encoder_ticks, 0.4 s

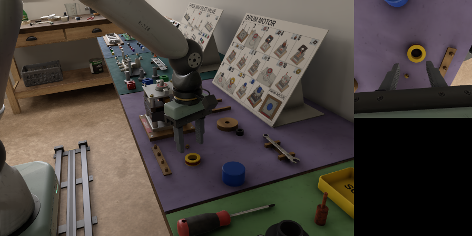R joints 12 22 19 113 -9 47 -97, 495 30 43, 0 0 -100, -95 -32 0, 51. Torso joints 457. Camera 300 -566 442, 24 86 -46, 95 -30 -7
2186,2293,2264,3333,1942,2585,945,51,457

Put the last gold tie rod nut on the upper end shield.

2210,2316,2367,3310,1882,2606,615,27,457
